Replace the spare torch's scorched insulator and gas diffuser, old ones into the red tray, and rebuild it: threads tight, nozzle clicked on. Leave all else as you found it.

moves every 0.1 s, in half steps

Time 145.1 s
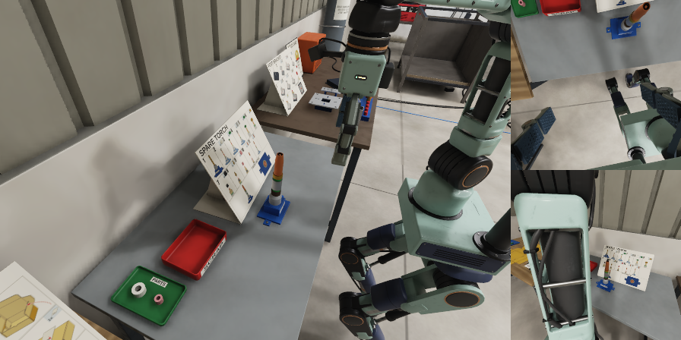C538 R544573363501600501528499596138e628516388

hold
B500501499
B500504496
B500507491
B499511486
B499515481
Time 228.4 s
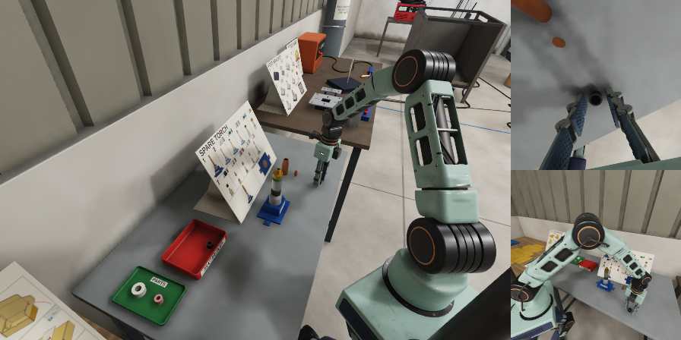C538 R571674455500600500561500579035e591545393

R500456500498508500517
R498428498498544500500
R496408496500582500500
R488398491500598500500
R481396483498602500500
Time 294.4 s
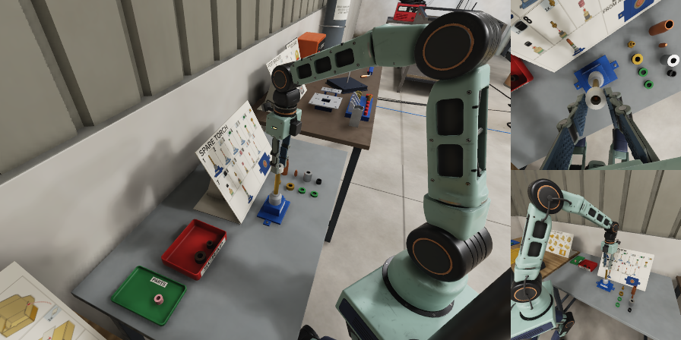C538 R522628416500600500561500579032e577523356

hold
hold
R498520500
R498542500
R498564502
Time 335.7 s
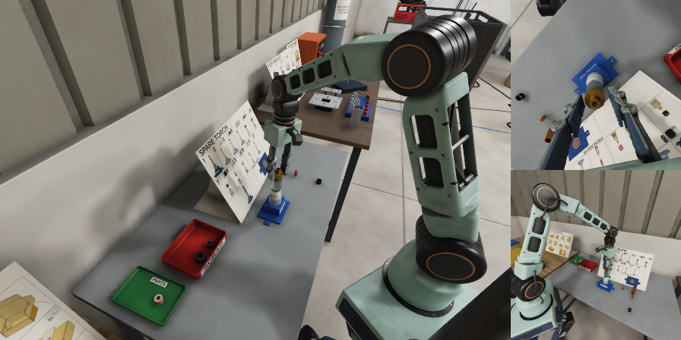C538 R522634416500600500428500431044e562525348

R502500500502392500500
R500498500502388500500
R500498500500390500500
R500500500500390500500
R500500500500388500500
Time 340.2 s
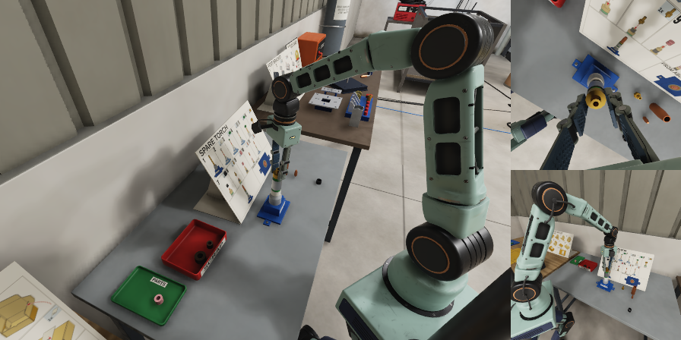C538 R522634416500600500462500593032e577524359

R500500500500612500500
R500500500500610500500
R500500500498612500500
R500500500498612502500
R500500500498612502500
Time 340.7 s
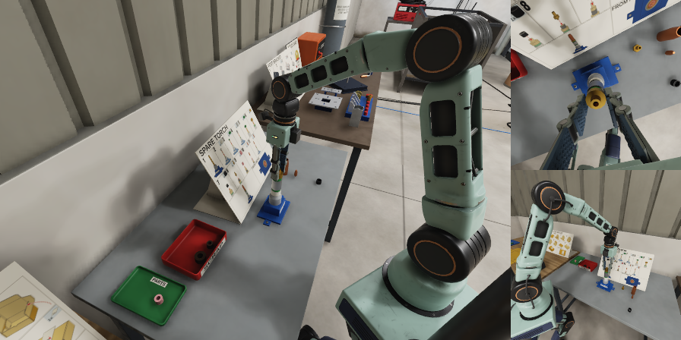C538 R522634416500600500561500579032e573523356

R500500500498612502500
R500500500498610502500
R500500500498612502500
R500500500498610502500
R500500500498614502500
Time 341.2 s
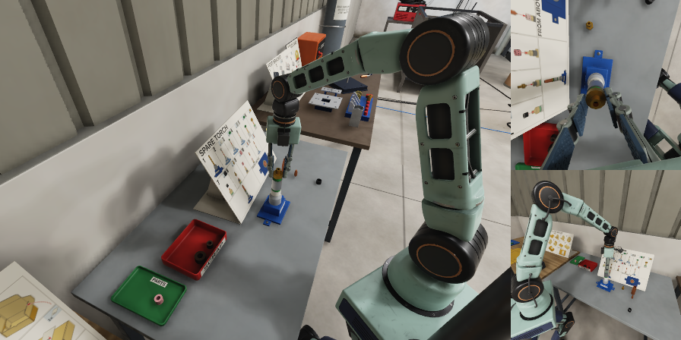C538 R522634416500600500599500486032e570524354

R500500500500612502500
R500500500500612502500
R500500500500612502500
R500500500500612500500
R500502500500612500500
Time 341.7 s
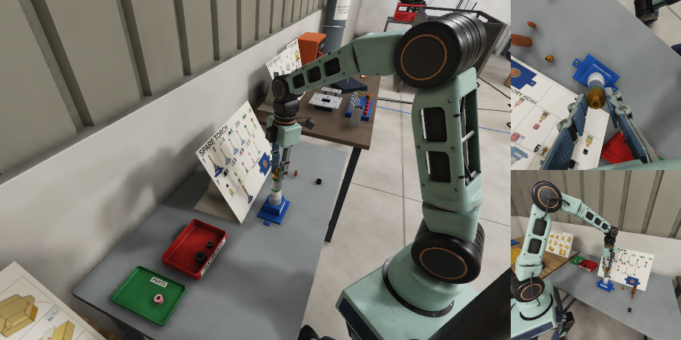C538 R522634416500600500538500407032e567524351

R500502500498612500500
R500502500498612500500
R500502500498610500500
R500502500498612500500
R500502500498606500500
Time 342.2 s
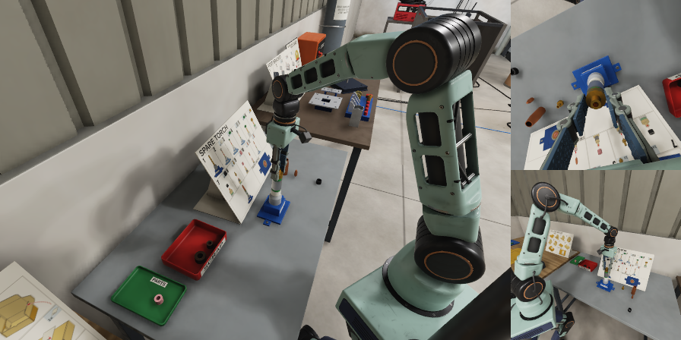C538 R522634416500600500439500421032e563524348

R500502500498566500500
R500502500498524502512
hold
R500500500500500500500
hold
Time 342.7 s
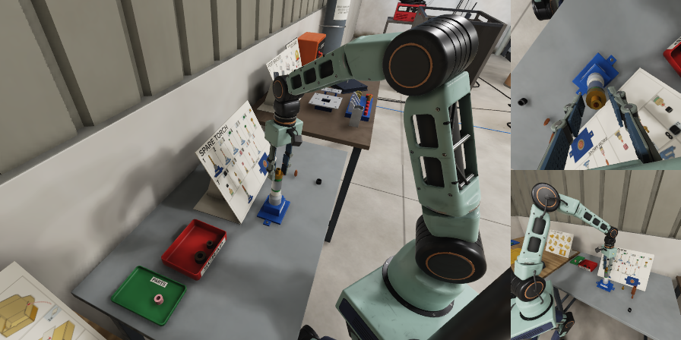C538 R522635416500600500418500442044e562525347

R498500500500492500500
R500500502500452500500
R500500500500412500500
R500498500502394500500
R500498500502388500500
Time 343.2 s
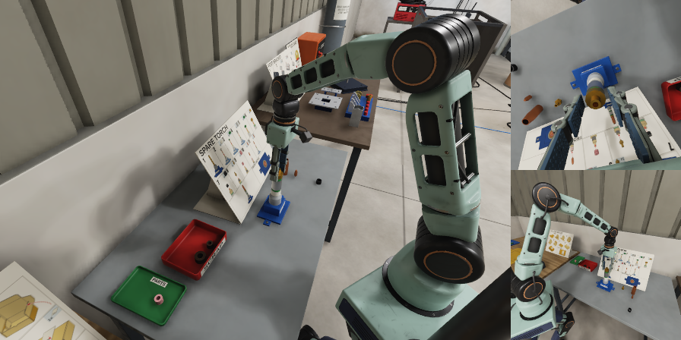C538 R522634416500600500461500408044e564524349

R500500500500390500500
R500500500500388500500
R500500500500388500500
R502500500502388500500
R500500500502388500500
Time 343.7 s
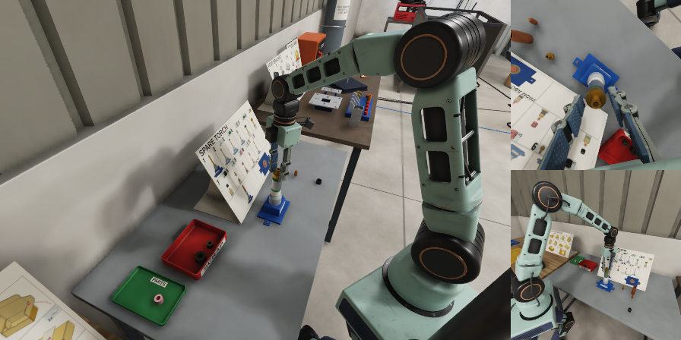C538 R522634416500600500559500419044e568524352

R500500500500386500500
R500500500500386500500
R500500500500390500500
R500498500502390500500
R500500500502388500500
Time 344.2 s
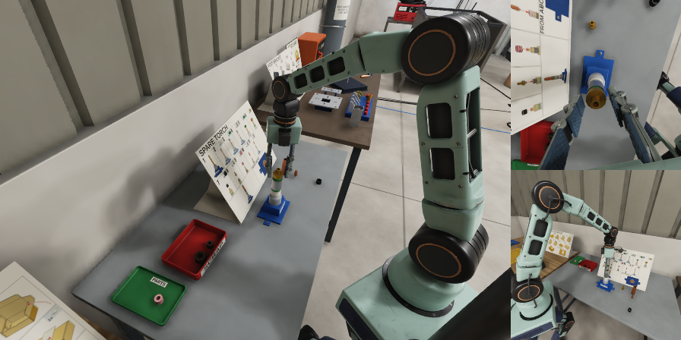C538 R522634416500600500599500512044e571523354

R500500500500388500500
R500500500500388498500
R500500500502390498500
R500500500502388500500
R502500500500388500500
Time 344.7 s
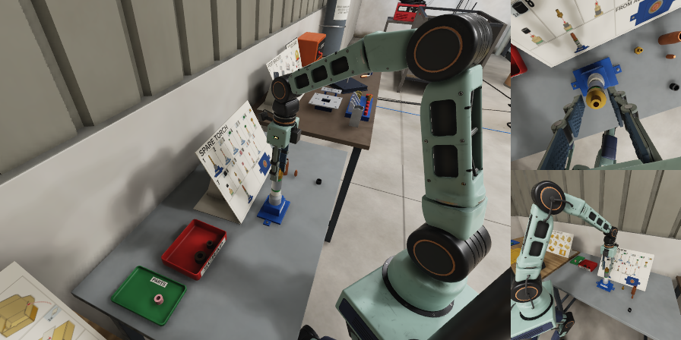C538 R522634416500600500539500592044e574524357

R502500502500390500500
R500500500500390500500
R500500500502388500500
R500500500502390500500
R500500500500390498500
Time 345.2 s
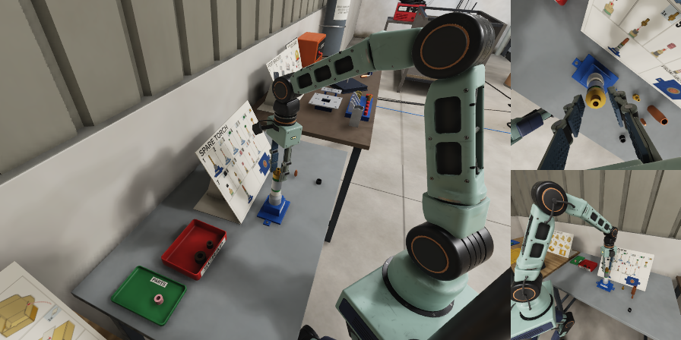C538 R522634416500600500440500580044e578524360

R500500500500388498500
R500502500500390500500
R500502500500390500500
R500500500502388500500
R500500500502390500500
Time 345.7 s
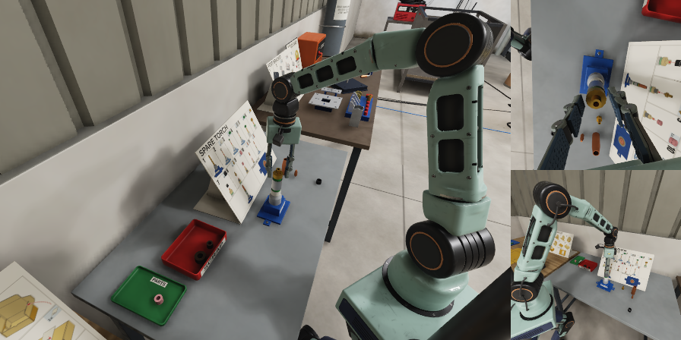C538 R522634416500600500401500488044e581525363

R500500500500396500479
R500500500500436500500
R500500500500476500500
hold
hold
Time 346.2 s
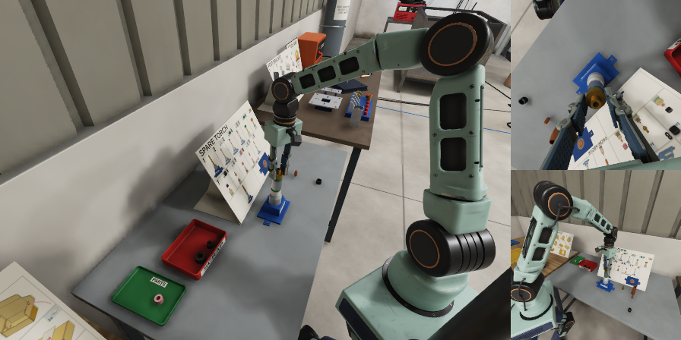C538 R522634416500600500419500441032e583525365

hold
hold
hold
R502500500500550500500
R502500500500598500500
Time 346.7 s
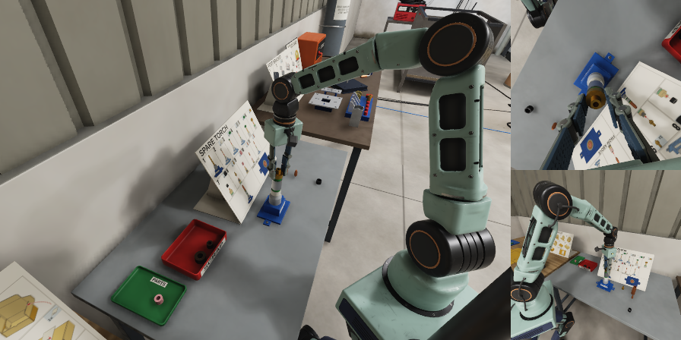C538 R522634416500600500407500463032e583525365

R502500500498618500500
R502500500498618502500
R500500500500616502500
R500500500500618500500
R500500500500618500500
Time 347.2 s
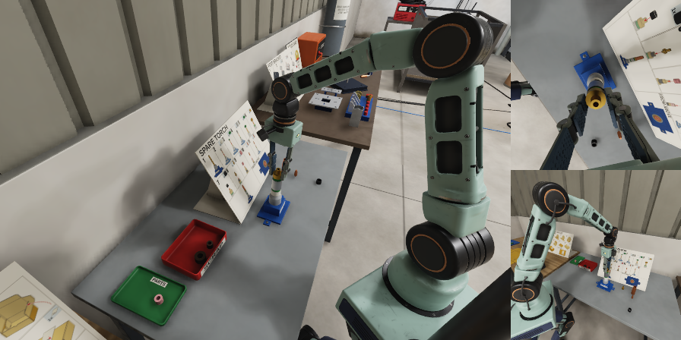C538 R522635416500600500418500557032e579524361

R500500500500620502500
R500500500500618502500
R500500500500618502500
R500500500500616500500
R500500500498618500500
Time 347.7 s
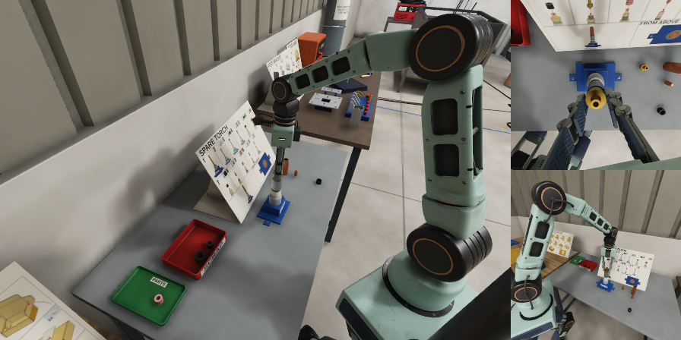C538 R522635416500600500525500597032e575524358

R500500500498616502500
R500500500498616502500
R500500502498616502500
R500500502498620502500
R500500502498616502500
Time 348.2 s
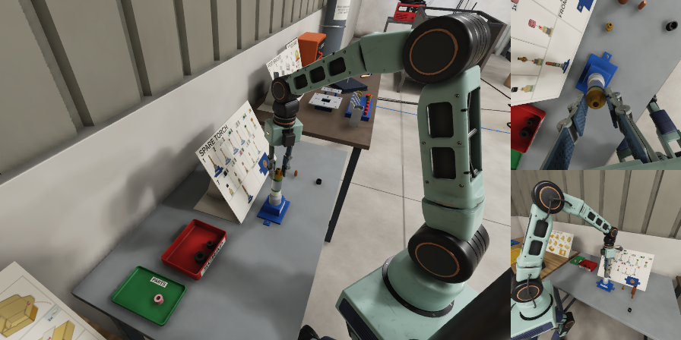C538 R522635416500600500597500523032e572524355

R500500502498618502500
R500500502498618502500
R500500502500620502500
R500500500500618500500
R500500500500616500500
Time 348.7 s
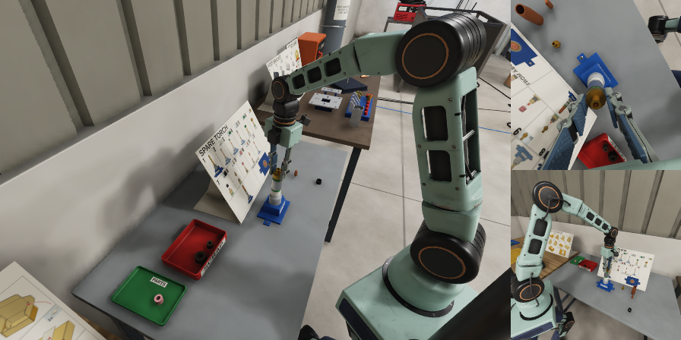C538 R522635416500600500564500423032e568524352

R500500500500616500500
R500500500500616500500
R500500500498618500500
R500500500498612502500
R500500500498586500500
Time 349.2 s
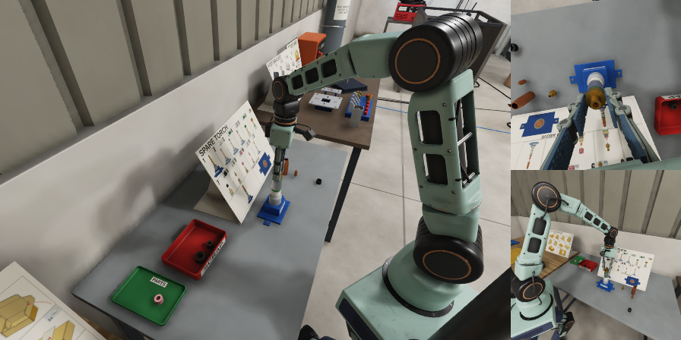C538 R522635416500600500465500406032e565524349

R500500500498562500500
R500500500498550500500
R500500500500548500500
R500500500500548500500
R500500500498544500500
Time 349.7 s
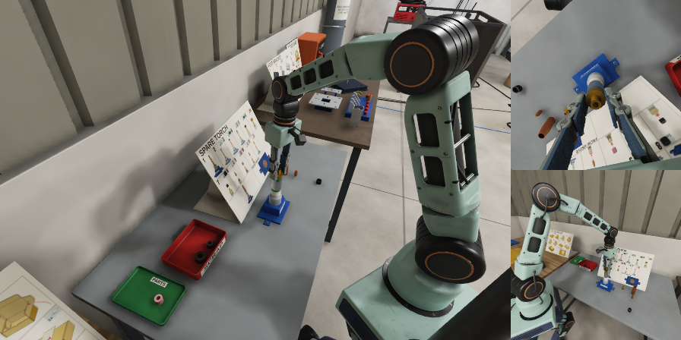C538 R522635416500600500427500431032e562525348

R500500500498528500500
hold
hold
R500500500500502502515
hold
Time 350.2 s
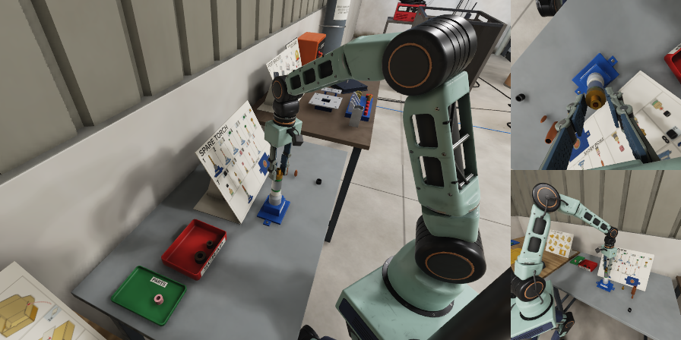C538 R522635416500600500422500437040e562525348

hold
hold
hold
hold
R500480500
R500460500500496500500
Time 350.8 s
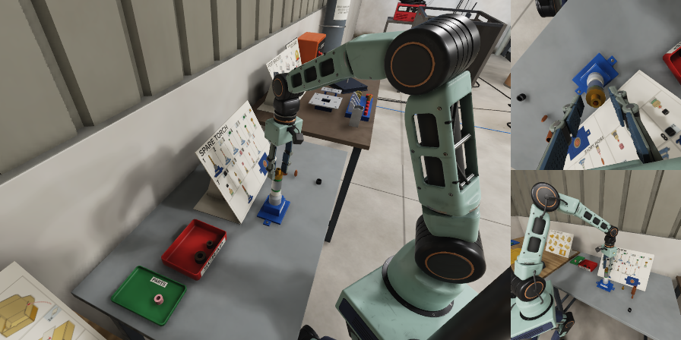C538 R522633416500600500422500438047e563524347

R504440502500476500500
R510436508500452498500
R529450523502426498500
R548474538502410500493
R566490555500402500500
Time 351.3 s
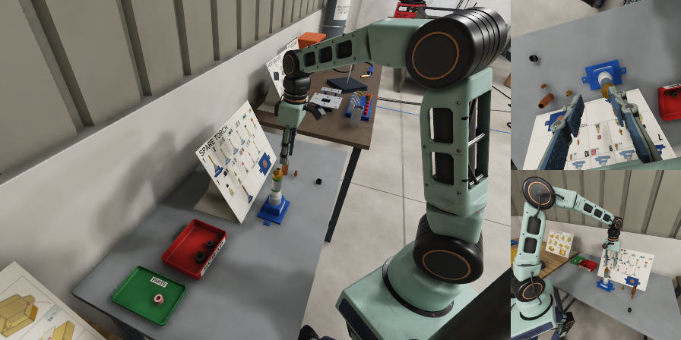C538 R530620422500600500471500404041e570522347

R577498565500400500500
R581506567500398500500
R581512565502398500500
R581522567502396498500
R579532565502398498500
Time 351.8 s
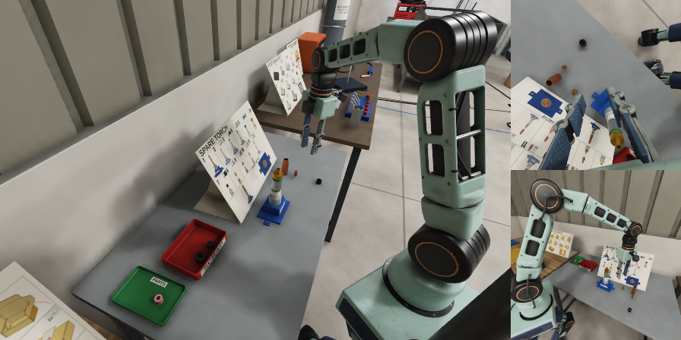C538 R552623440500600500562500421040e574524358

R573546561502398500500
R564558553502400500500
R558572548502398498500
R548582540502398498500
R535592531502398500500
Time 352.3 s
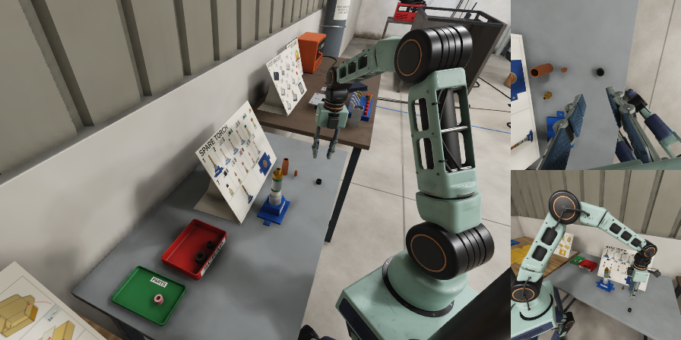C538 R568642452500600499600500504040e579531373

R527598523502398500500
R517598515502400500500
R510594508502402500500
R504574502502426500500
R500552500502452500500
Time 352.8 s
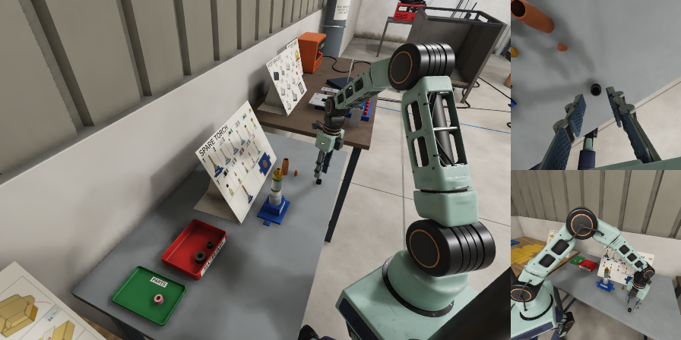C538 R571666455500600499566500575040e584540387

R498526500502478500500
hold
hold
R502498500500500500500
hold
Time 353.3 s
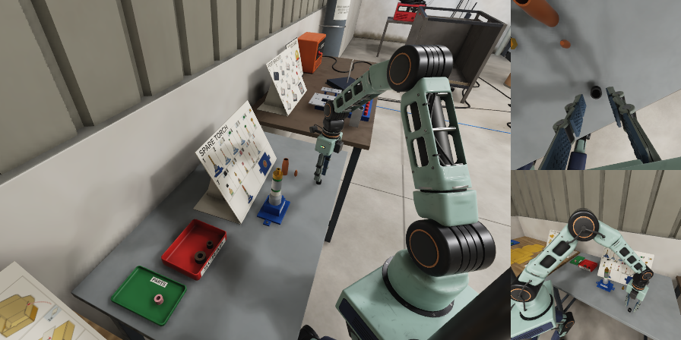C538 R571668455500600500561500579040e585541388

R500500500
R500502500
R500516500
R500530500
R500536500
R500530502
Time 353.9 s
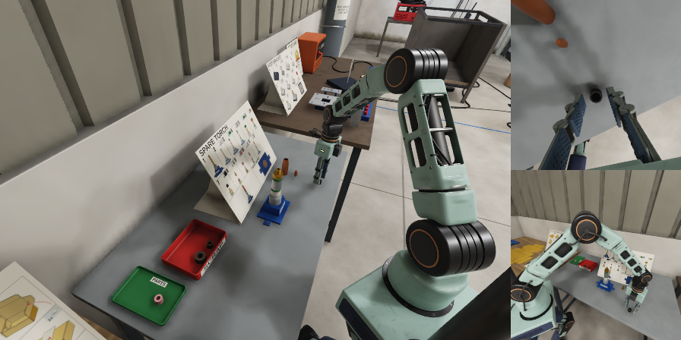C538 R571673455500600500561500579040e584544391

R500516500
R500506500
hold
hold
R500500500500500500475
hold
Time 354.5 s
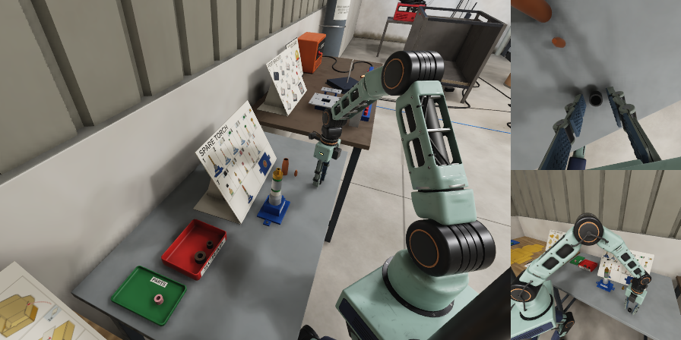C538 R571675455500600500561500579040e584545392

hold
hold
hold
hold
hold
hold
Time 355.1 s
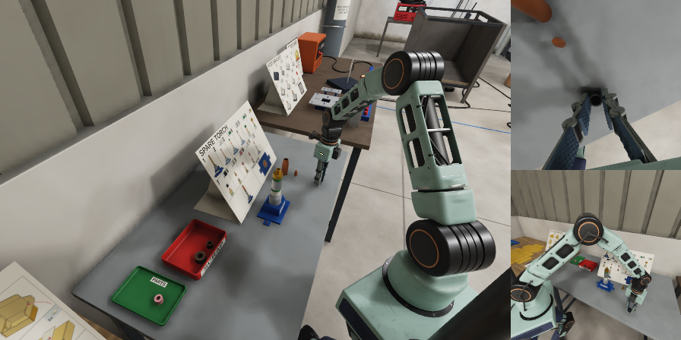C538 R571675455500600500561500579020e584545392

R500478500
R500454500
R498424496
R496406494
R488396489500500500500
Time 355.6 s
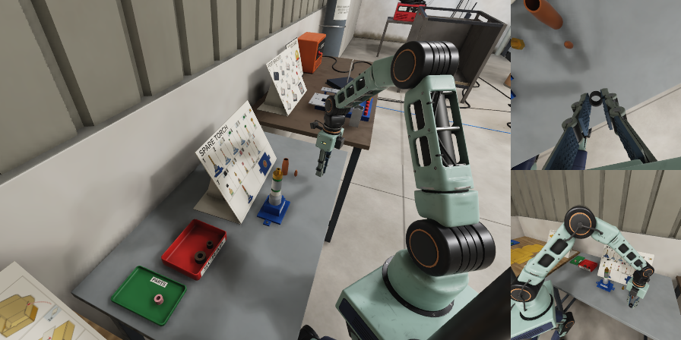C538 R571660454500600500561500579020e585538384

R479396483
R471398475
R461404468
R446412458
R438422449
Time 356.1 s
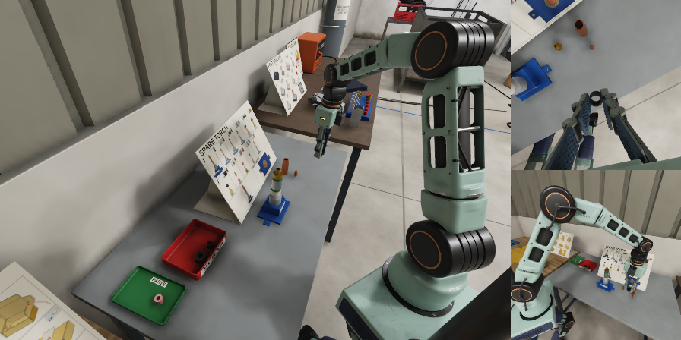C538 R563636448500600501562499579020e585527369

R430440443
R425454439
R419468433
R415478429
R413488430
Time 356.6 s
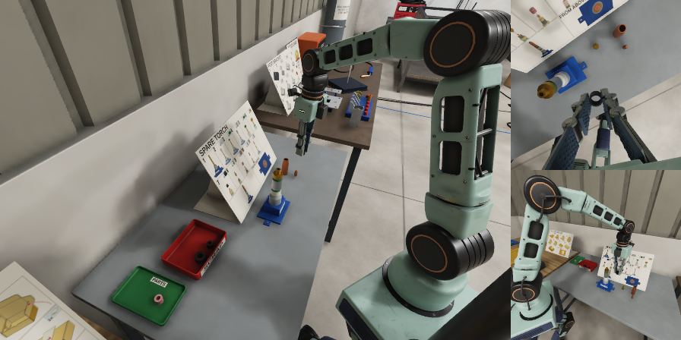C538 R540621430500600501561499579020e581522357

R417496433
R428500441
R440506452
R463518472
R484528489
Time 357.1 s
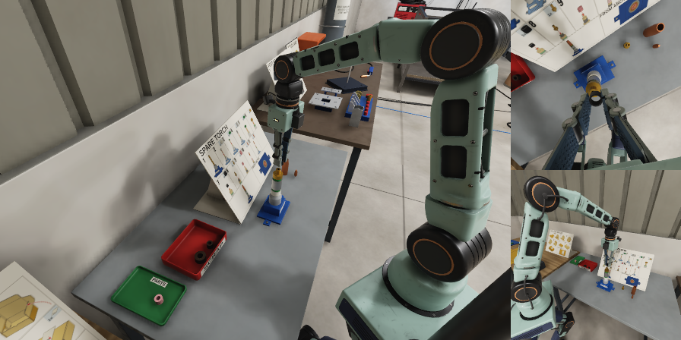C538 R523623416501600501561499579020e577522354

R496522498
hold
hold
hold
R500500500
R500504500
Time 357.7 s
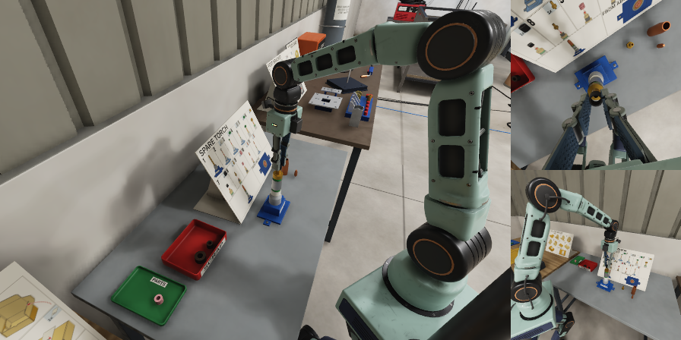C538 R522625416500600501561500579020e577522354

R500506500
R500510500
R500510500
R500512500
hold
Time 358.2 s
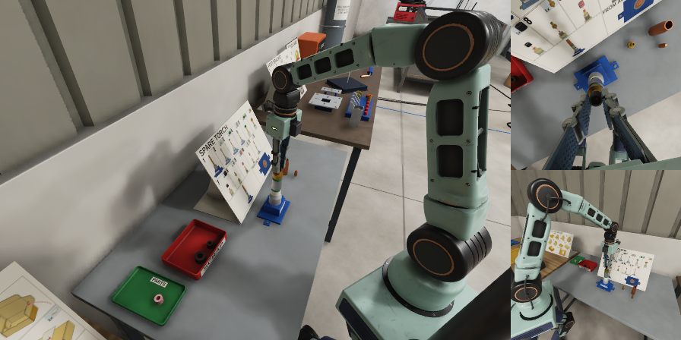C538 R522628416500600500561500579020e576522355

R502504498
hold
R500500500
hold
R500506500
R500516500
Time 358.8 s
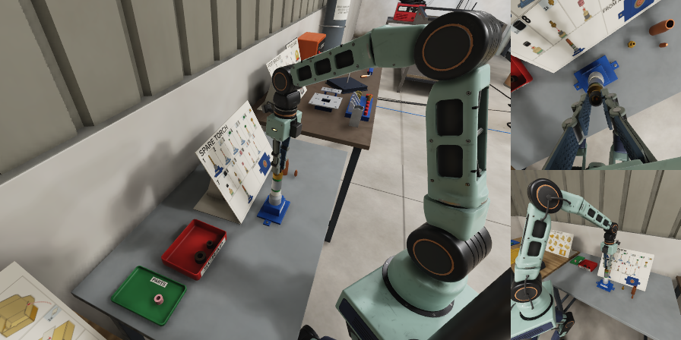C538 R522629416500600500561500579020e576523355

R500518500
R500510500
R500502500500500500515
hold
hold
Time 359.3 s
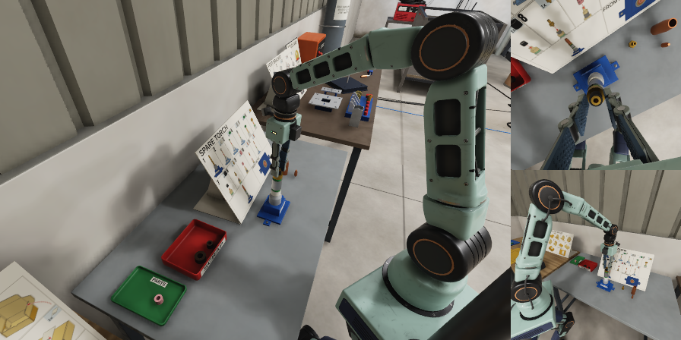C538 R522631416500600500561500579029e575523356

hold
hold
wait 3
R500478500
R500458502498500500500
R503446516
